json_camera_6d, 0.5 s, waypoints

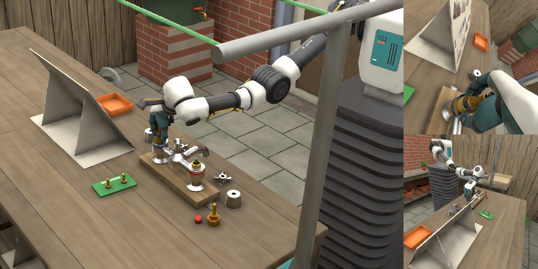R -128 3 1613, -2 86 51, -44 -47 76, 33, tips 15 22 124, 24 70 125, 6 71 125, -10 41 66, -22 39 59. Base. Camera 949, 2 -86 -51
{"arm": {"position": [-0.128, 0.003, 1.613], "rotation": [-0.896, 0.209, -0.393, -0.444, -0.468, 0.764], "gripper": 0.033, "thumb": [0.015, 0.022, 0.124], "index": [0.024, 0.070, 0.125], "middle": [0.006, 0.071, 0.125], "ring": [-0.010, 0.041, 0.066], "little": [-0.022, 0.039, 0.059]}, "base": [0.000, 0.000, 0.000]}

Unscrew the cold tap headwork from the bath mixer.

{"arm": {"position": [-0.128, 0.003, 1.613], "rotation": [-0.285, 0.490, -0.824, -0.958, -0.160, 0.236], "gripper": 0.014, "thumb": [0.018, 0.054, 0.114], "index": [0.022, 0.053, 0.120], "middle": [0.006, 0.054, 0.120], "ring": [-0.010, 0.041, 0.061], "little": [-0.021, 0.040, 0.056]}, "base": [0.000, 0.000, 0.000]}
